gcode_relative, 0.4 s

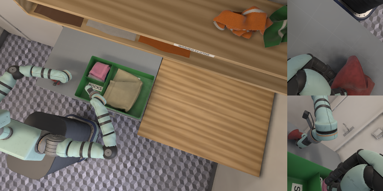R 457 -245 973, 17 26 -95, 52 79 31, 0, tips 10 36 103, 18 41 105, 3 42 106. L 483 76 830, 8 92 -38, 1 38 92, 4, tips 13 -30 104, 17 -46 105, 5 -46 104. Base. Camera 322 -680 2073, 19 7 -98, 34 -94 0

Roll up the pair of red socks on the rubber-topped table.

T2 G91 G1 X0.1 Y-7.2 Z-5.8 A-6.8 B0.0 C0.0 S0.2
